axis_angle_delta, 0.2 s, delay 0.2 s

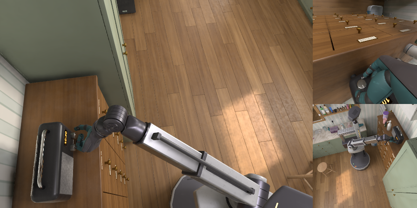R 365 682 1395, 44 82 -36, -74 10 -67, 20, tips 15 20 122, 15 75 123, 6 36 87, -8 31 78, -18 32 71. Camera 88 426 2205, 41 -7 -91, -15 -99 1

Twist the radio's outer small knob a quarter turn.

position: 0.0 1.1 0.0; rotation: 0.89 -0.23 -0.40 0.1; gripper: 2.0; thumb: 0.0 0.0 0.0; index: 0.0 0.0 0.0; middle: 0.0 0.0 -0.1; ring: 0.0 -0.1 0.0; little: 0.0 0.0 0.1
